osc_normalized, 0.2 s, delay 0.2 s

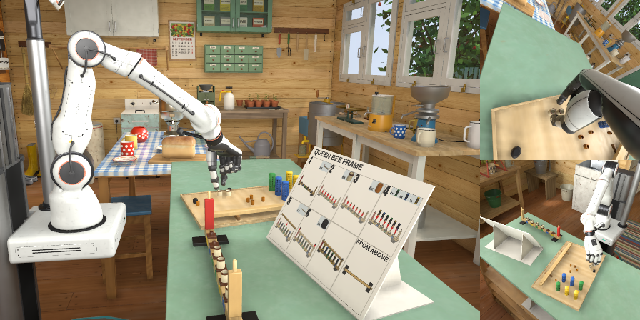R 534 195 61, 0 -1 -100, 56 83 -1, 15, tips 21 41 177, 21 93 178, 9 61 105, -14 57 94, -30 56 85. Base. Camera 386 -1229 486, 15 96 -23, 99 -15 1

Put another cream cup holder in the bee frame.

[0.000, 0.000, 0.000, 0.000, 0.000, 0.000, 0.78, 0.000, 0.000, 0.000, 0.000, 0.000, 0.000, 0.000, 0.000, 0.000, 0.000, 0.000, 0.000, 0.000, 0.000, 0.000, 0.000, 0.000, 0.000]
